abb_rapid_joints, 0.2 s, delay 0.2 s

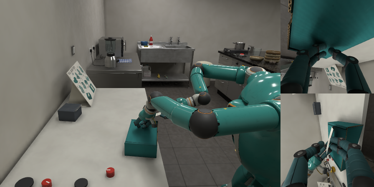R joints 94 40 -90 124 12 -85 -74, 513 11 151, 90 22 -38, -37 -7 -93, 14, tips 0 -16 145, 12 16 147, -12 15 147. L joints 87 54 -74 89 -96 53 99, 606 97 96, 38 -37 -85, 71 70 2, 3, tips 0 11 145, 12 -9 146, -12 -9 146. Torso joints 477. Base. Camera 356 1001 636, 26 -90 -36, -96 -28 2
T_ROB_R: MoveAbsJ [93.6,40.0,-90.3,124.1,11.6,-85.0,-74.3], vmax, fine, tool0;
T_ROB_R: g_MoveTo 14.4;
T_ROB_R: Set_thumb [0.0,-16.0,145.4];
T_ROB_R: Set_index [11.5,15.9,146.6];
T_ROB_R: Set_middle [-11.5,15.2,146.9];
T_ROB_L: MoveAbsJ [86.6,53.8,-73.9,88.5,-96.2,52.8,99.3], vmax, fine, tool0;
T_ROB_L: g_MoveTo 3.4;
T_ROB_L: Set_thumb [0.0,11.2,145.3];
T_ROB_L: Set_index [11.5,-9.3,145.7];
T_ROB_L: Set_middle [-11.5,-9.3,146.1];
Set_torso [476.8];
Set_base [0.0,0.0,0.0];

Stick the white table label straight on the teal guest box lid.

T_ROB_R: MoveAbsJ [93.6,40.0,-90.3,123.9,11.7,-84.9,-74.4], vmax, fine, tool0;
T_ROB_R: g_MoveTo 15.0;
T_ROB_R: Set_thumb [0.0,-15.7,145.5];
T_ROB_R: Set_index [11.5,16.5,145.8];
T_ROB_R: Set_middle [-11.5,14.4,146.5];
T_ROB_L: MoveAbsJ [86.1,53.6,-74.1,88.2,-96.5,52.4,99.1], vmax, fine, tool0;
T_ROB_L: g_MoveTo 4.2;
T_ROB_L: Set_thumb [0.0,10.7,145.4];
T_ROB_L: Set_index [11.5,-10.2,147.0];
T_ROB_L: Set_middle [-11.5,-9.6,146.2];
